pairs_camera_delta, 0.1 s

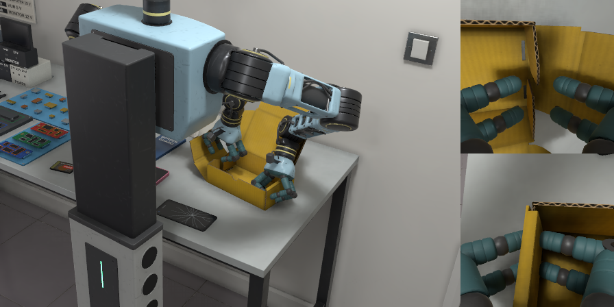R 109 139 1722, -32 94 -13, -84 -21 51, 5, tips 19 -13 107, 19 8 106, -19 8 106, -19 -13 108. L -28 12 1847, -21 77 60, -75 -52 41, 28, tips 19 22 109, 19 -22 109, -19 -22 109, -19 22 109. Base. Camera 986, 5 -87 -50

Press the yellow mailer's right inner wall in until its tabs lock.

R: position x=-2 y=+3 z=+1 rotation rx=-0.2 ry=-0.4 rz=+0.3 grip=-5 thumb thumb_x=+0 thumb_y=+2 thumb_z=-1 index index_x=+0 index_y=-3 index_z=-1 middle middle_x=+0 middle_y=-3 middle_z=-2 ring ring_x=+0 ring_y=+8 ring_z=-4 | L: position x=+1 y=+18 z=+13 rotation rx=-0.1 ry=+0.5 rz=+0.2 grip=-8 thumb thumb_x=+0 thumb_y=-5 thumb_z=+0 index index_x=+0 index_y=+5 index_z=+0 middle middle_x=+0 middle_y=+5 middle_z=+0 ring ring_x=+0 ring_y=-5 ring_z=+0 | base forward=+0 left=+0 turn_left=+0.0
